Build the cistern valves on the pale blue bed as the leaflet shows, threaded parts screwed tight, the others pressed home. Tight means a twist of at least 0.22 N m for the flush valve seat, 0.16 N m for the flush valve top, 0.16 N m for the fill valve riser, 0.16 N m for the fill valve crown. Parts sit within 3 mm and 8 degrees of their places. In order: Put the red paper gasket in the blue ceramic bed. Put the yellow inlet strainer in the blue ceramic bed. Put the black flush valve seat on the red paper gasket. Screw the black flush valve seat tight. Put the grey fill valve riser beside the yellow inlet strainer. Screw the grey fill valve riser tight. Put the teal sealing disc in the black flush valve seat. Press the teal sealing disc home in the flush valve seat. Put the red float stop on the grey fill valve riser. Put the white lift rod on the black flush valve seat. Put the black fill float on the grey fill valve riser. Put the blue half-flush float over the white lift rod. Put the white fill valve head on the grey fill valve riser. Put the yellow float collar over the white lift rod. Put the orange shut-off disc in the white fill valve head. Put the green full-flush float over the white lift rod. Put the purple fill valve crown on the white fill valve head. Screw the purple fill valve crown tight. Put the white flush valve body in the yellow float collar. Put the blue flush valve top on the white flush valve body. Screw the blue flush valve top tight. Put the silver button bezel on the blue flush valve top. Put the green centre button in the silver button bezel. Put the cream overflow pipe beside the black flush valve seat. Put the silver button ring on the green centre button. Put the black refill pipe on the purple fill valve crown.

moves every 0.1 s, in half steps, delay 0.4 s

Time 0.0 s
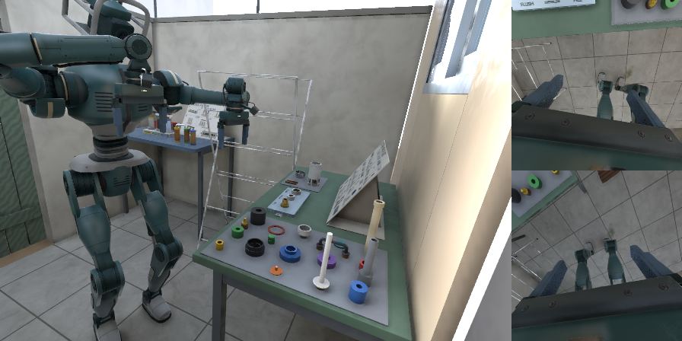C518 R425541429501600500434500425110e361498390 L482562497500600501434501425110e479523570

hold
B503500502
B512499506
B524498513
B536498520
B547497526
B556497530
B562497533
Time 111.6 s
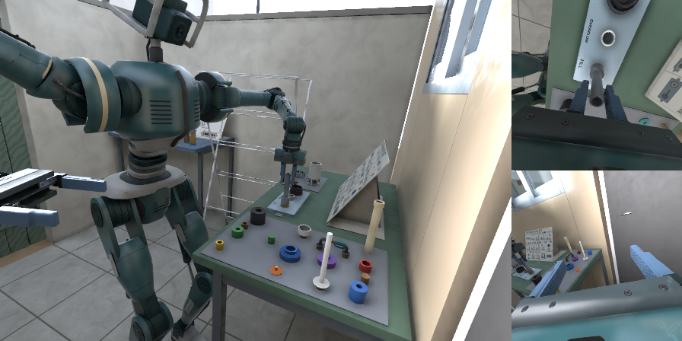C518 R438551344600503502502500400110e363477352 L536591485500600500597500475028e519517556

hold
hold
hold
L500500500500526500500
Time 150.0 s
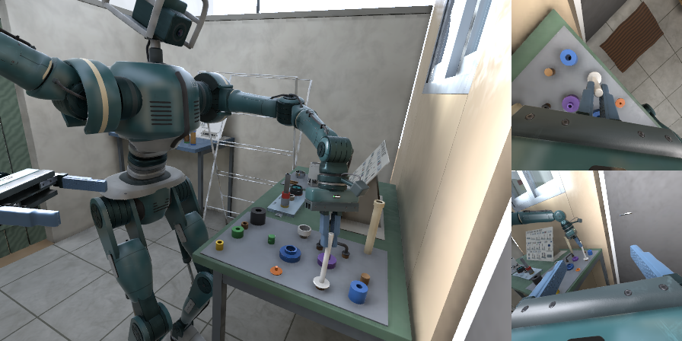C518 R438551344600503502502500400110e363477352 L551589382504597474401500484011e529521467

L501462584502504500500
L502472607500504500500e537464608
L501482613500504500500
L500484615500504500500
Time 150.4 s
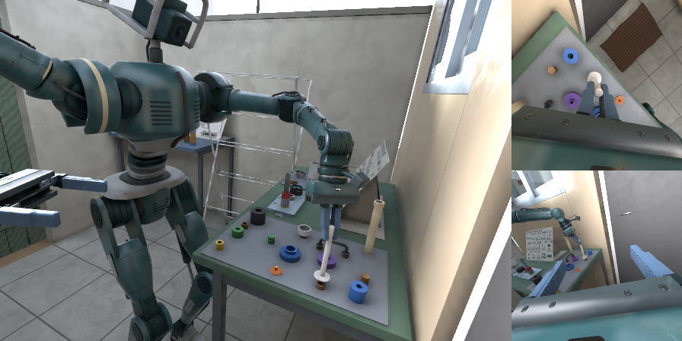C518 R438551344600503502502500400110e363477352 L551584384504596474401500484011e530519469

L498488614502504500500
L500490615502504500500
L500492615502506500500
L502494615e484498613
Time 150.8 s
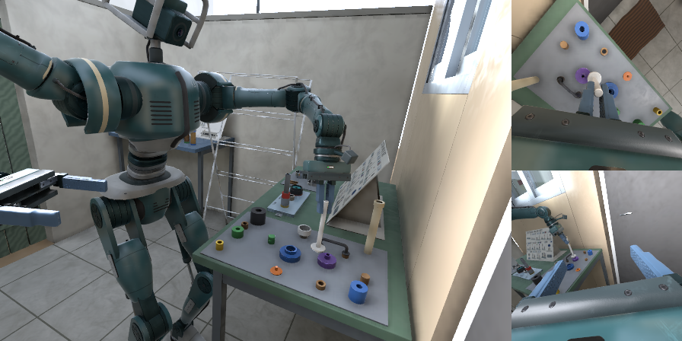C518 R438551344600503502502500400110e363477352 L551578406504596474401500487011e537512490

L502496615500504500500e475494609
L502498615500504500500
L501498613500506500500
L501496613
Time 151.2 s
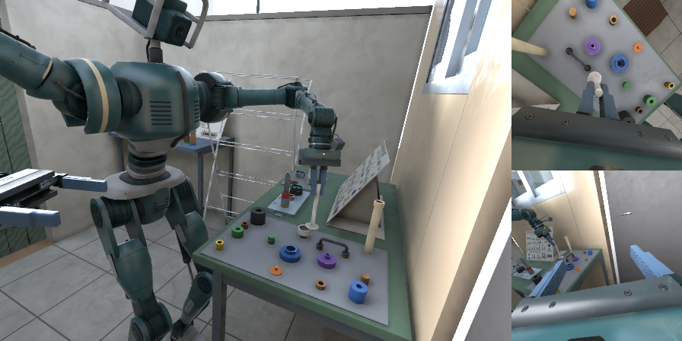C518 R438551344600503502502500400110e363477352 L551576429503597474400500490011e537511514

L502496615502504500500
L503496613502504500500
L503496613502506500500
L502498615
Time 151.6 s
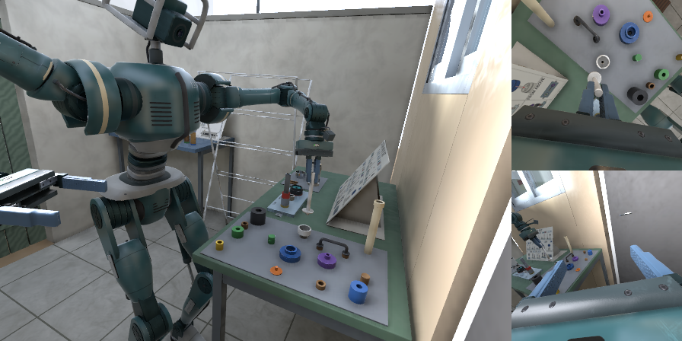C518 R438551344600503502502500400110e363477353 L551576453502596474400501493011e531512536

L501496613500504500500
L501496613500504500500
L501498613500504500500
L503498613502504500500
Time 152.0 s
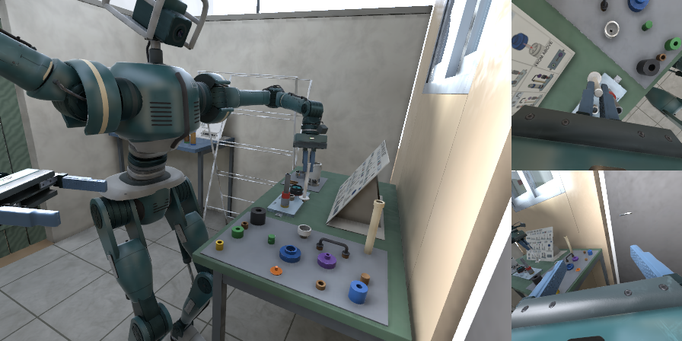C518 R438551344600503502502500400110e363477353 L551575477501597474400500497011e519516556

L503498611502504498500
L503500593
L501504572500502500500
L500506539e478512508
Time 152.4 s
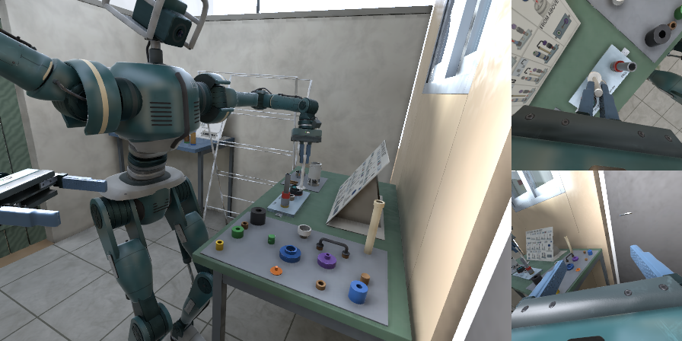C518 R438551344600503502502500400110e363477353 L551574501500596474400500499011e503520569

L501506513
L502504500
hold
hold
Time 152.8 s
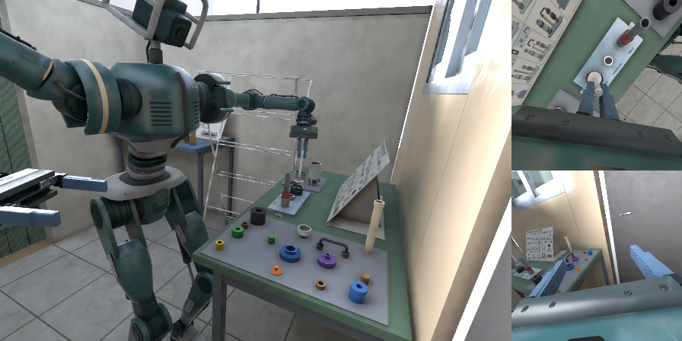C518 R438551344600503502502500400110e363477353 L551574519500596474400500501011e491522576

hold
L496508501
L491516502
L493520503
L498518500
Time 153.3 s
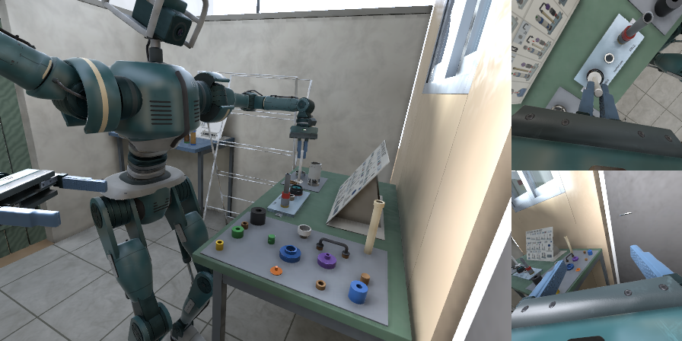C518 R438551344600503502502500400110e363477352 L551575519500597474400500501011e490524576

L500516500
L500514500
L502514500
L500516500
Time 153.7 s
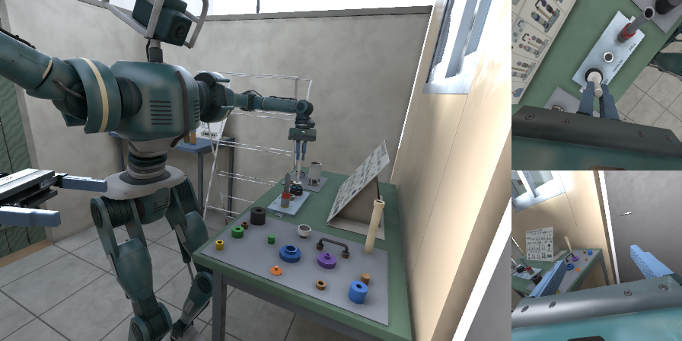C518 R438551344600503502502500400110e363477352 L550578520500597474400500502011e489524576

L500516500
L500514500
L500510500
hold
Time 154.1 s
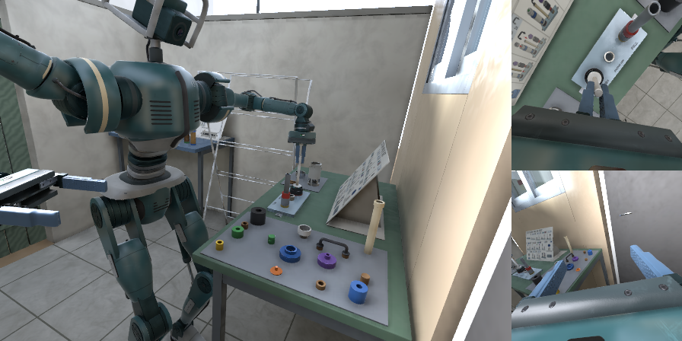C518 R438551344600503502502500400110e363477352 L550581520500597474400500501011e489523576

hold
L500504500500500500513
L500500500
hold
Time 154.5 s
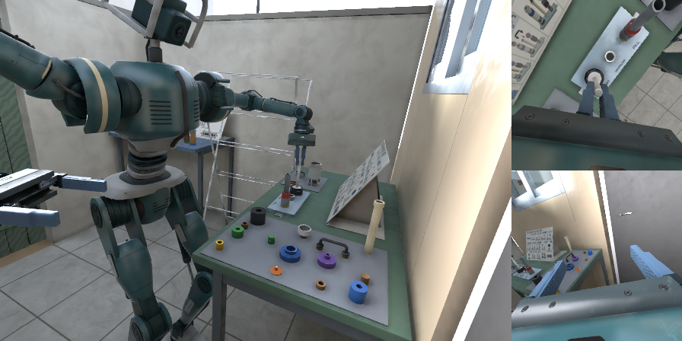C518 R438551344600503502502500400110e363477352 L550583520500597474400500502011e489523576

hold
hold
hold
hold
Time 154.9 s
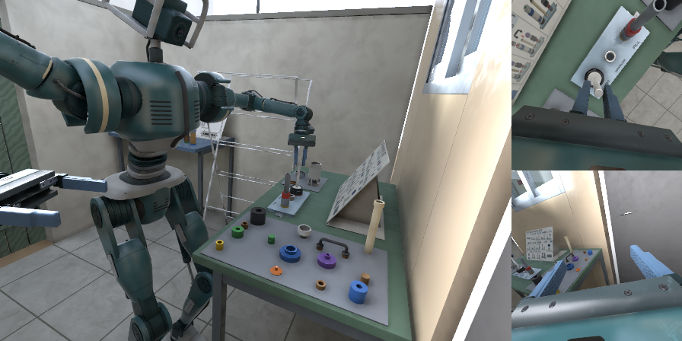C518 R438551344600503502502500400110e363477352 L550583520499597474400500502024e489523576

hold
L500470502
L496442497500502500500
L486428481502506498500
L474434460506510499540
L459466432508516500540
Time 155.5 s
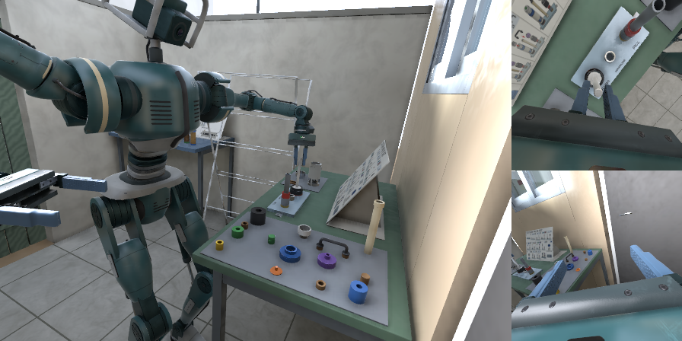C518 R438551344600503502502500400110e363477352 L550583520499597474400500502024e489523576

L449502414510520500540
L442522406510522500539
L440524406510522500500
L440524406511522498500
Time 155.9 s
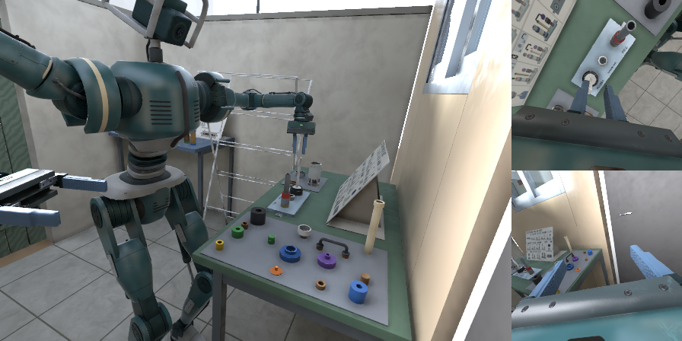C518 R438551344600503502502500400110e363477352 L547569514499597477400501507031e490523576

L442526406511522498500
L446536409509520498500
Re500502500 L449548414509520498500e584484420
L450560418509520498500e583486409
